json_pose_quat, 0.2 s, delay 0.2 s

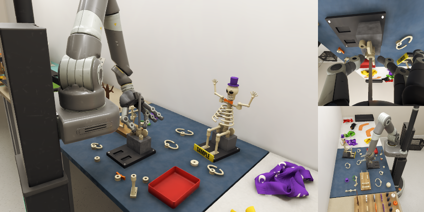R 346 112 134, 5 -52 -85, 100 6 2, 36, tips 0 -31 176, 30 116 164, 0 29 178, -30 117 164. Base. Camera -166 -755 636, 54 76 -37, 82 -57 5
{"arm": {"position": [0.346, 0.112, 0.134], "rotation": [0.206, 0.663, 0.697, -0.180], "gripper": 0.036, "thumb": [0.000, -0.031, 0.176], "index": [0.030, 0.116, 0.164], "middle": [0.000, 0.029, 0.178], "ring": [-0.030, 0.117, 0.164]}, "base": [0.000, 0.000, 0.000]}

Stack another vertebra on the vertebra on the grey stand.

{"arm": {"position": [0.346, 0.118, 0.145], "thumb": [0.000, -0.031, 0.175], "index": [0.030, 0.124, 0.158], "ring": [-0.030, 0.125, 0.157]}}
